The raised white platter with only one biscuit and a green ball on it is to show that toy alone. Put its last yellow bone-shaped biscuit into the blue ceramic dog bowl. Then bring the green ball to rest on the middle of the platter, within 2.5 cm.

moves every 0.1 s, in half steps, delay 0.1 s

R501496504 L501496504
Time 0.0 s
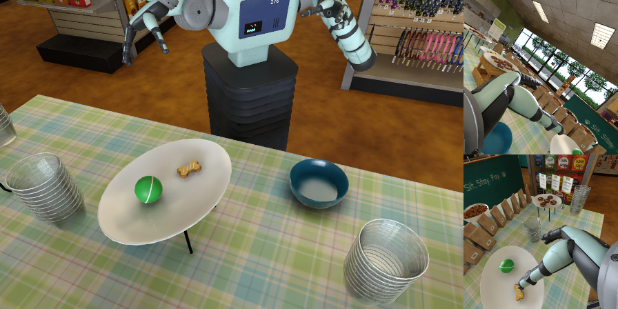C545 R451572401509571430405528516081t513490603i518589604m503590605e413534473 L552569434427505432432506574081t513510603i518411604m503411605e611626494

hold
R500496500496504495500
R498498494489512489500e492512490
R496500491483518483500e487522483
R496502484475524475500e484528480 L501498502
R495504481470532467500e483536477
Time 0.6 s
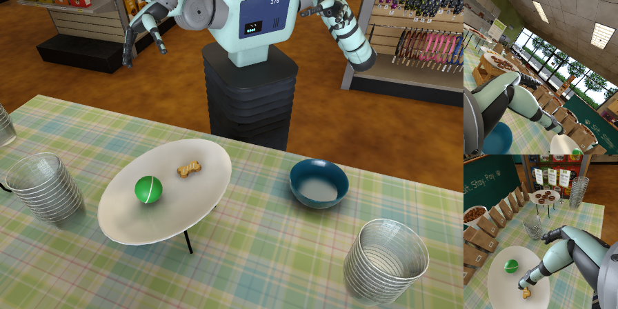C545 R450572399509565425409536521081t513490603i518589604m503590605e412536472 L552568435427505432432506574081t513510603i518411604m503411605e611626494

R494506479467540459500e480544471
R493508477464546452500e481552467
R494512474462550446500e482558464
R495518476460556440500e484566463
R496524478460562434500e488572462
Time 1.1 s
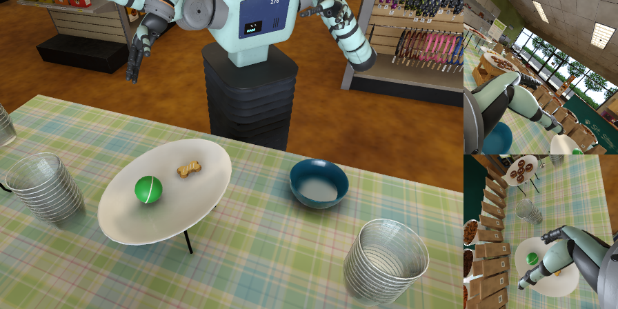C545 R448574391496536407444577532081t513490603i518589604m503590605e406549464 L552568434427505432432506574081t513510603i518411604m503411605e611626494

R500528478459566428500e491578461
R505534479462570423500e495584459
R511540483465572419500e500586461
R518544487470572415500e509584462
R525546488473570414500e518588463
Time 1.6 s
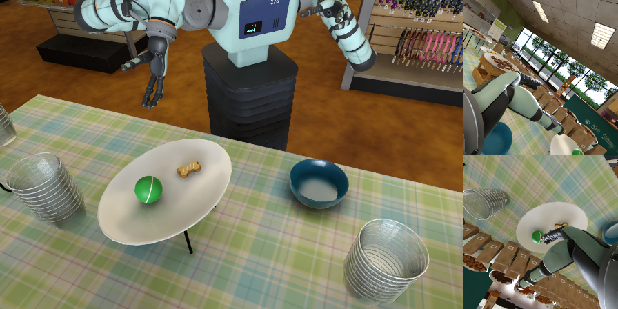C545 R447581384458520411517598514081t513490603i518589604m503590605e405570453 L552568434427505432432506573081t513510603i518411604m503411605e611626494

R532544490477570417500e523584465
R537544490480568420500e525580471
R542540492483564423500e530574473
R545538494488560425500e534570476
R545532494491554431500e532566483
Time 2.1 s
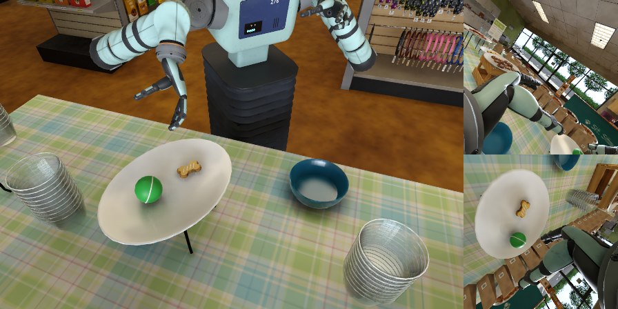C545 R456597381434553447575549456081t513490603i518589604m503590605e411592445 L552569434427505432432506573081t513510603i518411604m503411605e611626494

R543526494492548439500e531556486
R540520498494542446500e530546489
R534516500498534456500e527538492
R525510499498526467500e521530494
R520506501498518477500e516522496
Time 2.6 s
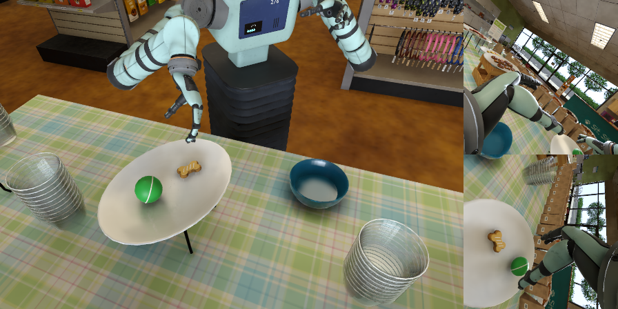C545 R467605380451581468564508424081t513490603i518589604m503590605e419605441 L552568434427505432432506573081t513510603i518411604m503411605e611626494

R511500502499510485500e511514496
R505496502e506506498
hold
hold
hold
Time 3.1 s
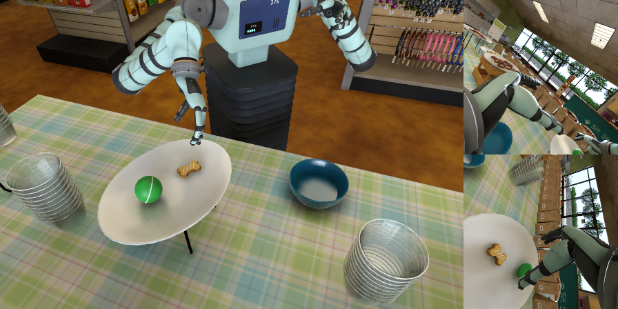C545 R470607380461588472555498417081t513490603i518589604m503590605e421608441 L552568434427505432432506574081t513510603i518411604m503411605e611626494

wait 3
R502494506
hold
R500494504
hold
hold
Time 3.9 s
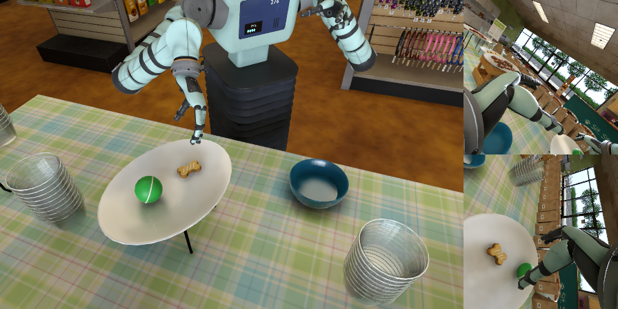C545 R470607380461588472555498417081t513490603i518589604m503590605e421608441 L552568434427505432432506574081t513510603i518411604m503411605e611626494

R501514502t500504501i500497501m500496500
R499536498t500509501i500491501m500490500
R497556497t500511501i500489501m500488500
R494572496t500513500i500488500m500488500
R494580496t500511500i500490500m500488500
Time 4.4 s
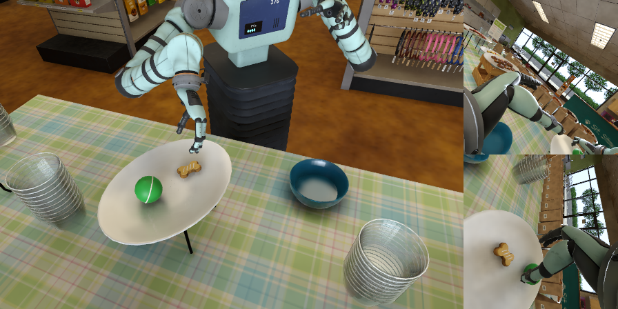C545 R470617379461588472555498417067t513500605i518578606m503579605e420613443 L552569434427505432432506574081t513510603i518411604m503411605e611626494

R496580495t500504500i500498500m500498500e506552532
R497566497t501517498i500489499m500493499
R498550501t500503500i500497500m500497500
R499532503t500502500i500499500m500498500
R501516502t499495500i500502500m500499500
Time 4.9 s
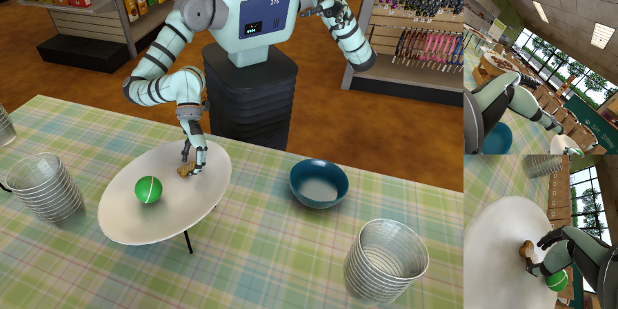C545 R468636377461588473555498417042t513514604i518568605m504569605e420625452 L552568434427505432432506574081t513510603i518411604m503411605e611626494

R501504502
hold
hold
Rt500506500i500495500m500495500
hold
Ri500495500m500495500
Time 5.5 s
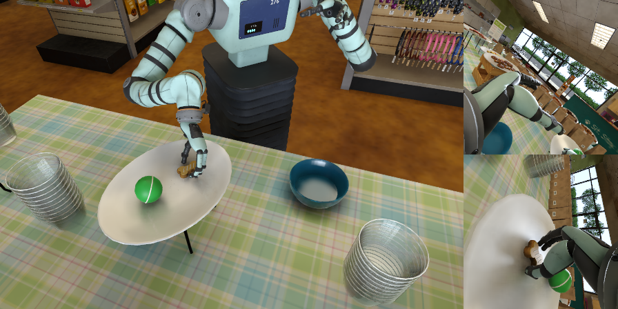C545 R468637377461588472556498417045t512511604i517569605m504567605e420626453 L552568434427505432432506574081t513510603i518411604m503411605e611626494

Rt500504500i500495500m500496500
Rt500503500i500495500m500496500
Rt500503500i501495500m500496500
Rt500499500i501495500m500501500
Ri500495500m500501500
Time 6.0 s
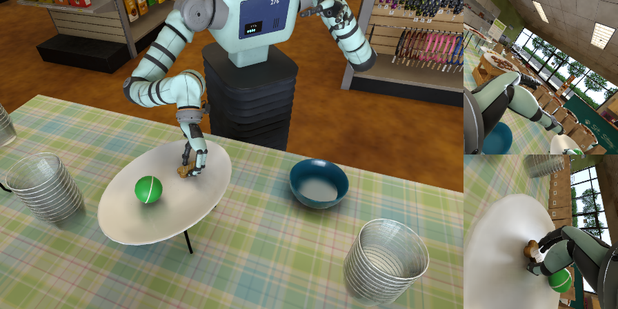C545 R468637377461588472555498417033t513516604i517562605m504561605e420626453 L552568434427505432432506574081t513510603i518411604m503411605e611626494

Ri500495500
Ri500494500
Rt500504500i500498500m500499500
Rt501510498i500495498m500497499
Rt501515497i500492497m500496499
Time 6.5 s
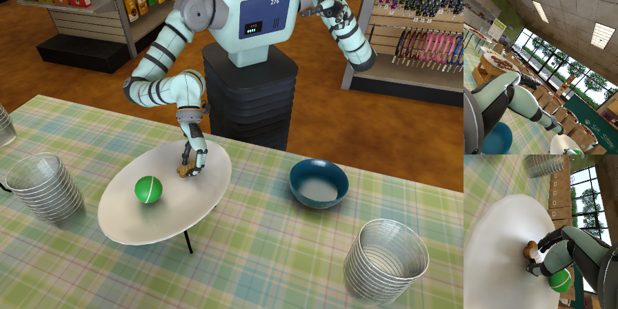C545 R468637377461588472555498417033t512515604i517559606m504562605e420626453 L552568434427505432432506574081t513510603i518411604m503411605e611626494

Rm500496499
R501492502t501511498i500491498
R501480504t501512498i500490498m500496499
R501462504t501508499i500493499m500498500
R501446504
